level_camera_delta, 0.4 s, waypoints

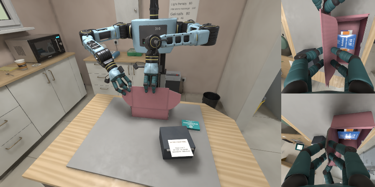R -86 349 565, 52 72 -46, 44 24 87, 0, tips 19 -7 130, 19 7 130, -19 7 130, -19 -6 130. L 35 335 547, -6 96 -27, 21 27 94, 13, tips 19 14 129, 19 -15 129, -19 -14 129, -19 14 128. Base. Camera 1420, -2 54 84, 100 4 0

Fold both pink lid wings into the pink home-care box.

R500499500500500500500t500517491i500475484m500473483r500523486 L500506497500500500495t499500500i500503500m500502500r500498501 B500500500
